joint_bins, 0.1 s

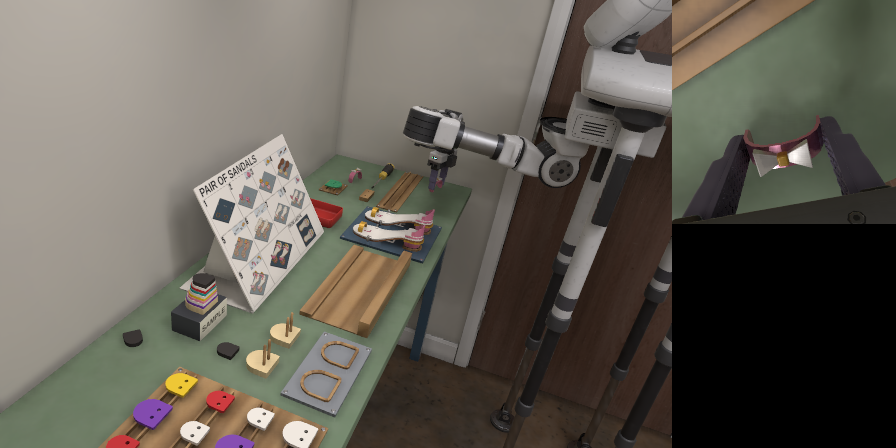R joints -21 99 99 121 -93 -79 -81, 571 -256 40, 1 1 -100, -29 -96 -1, 56. Torso joints 604. Base. Camera 308 1489 761, 29 -83 -47, -92 -38 11

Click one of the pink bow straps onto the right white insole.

124 134 120 128 118 124 132 106 127 128 128 128
